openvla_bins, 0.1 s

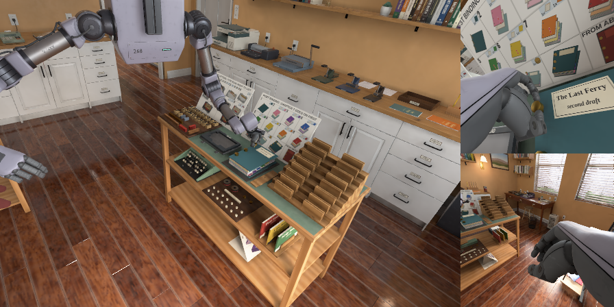R -591 54 826, 26 49 83, 91 18 -39, 14, tips 15 32 125, 22 62 125, 5 61 126, -11 40 66, -27 37 60. L 141 -48 1522, -9 82 57, -47 47 -75, 9, tips 16 -29 108, 22 -60 109, 5 -45 64, -12 -42 56, -28 -40 52. Base. Camera 867, 8 -82 -56

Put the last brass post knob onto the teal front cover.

128 128 128 128 128 128 37 128 128 128 128 128 128 128 128 128 128 128 128 128 128 128 128 129 129 128 128 128 0 128 128 128 128 129 128 128 128 128 128 128 127 128 128 128 128 128 128
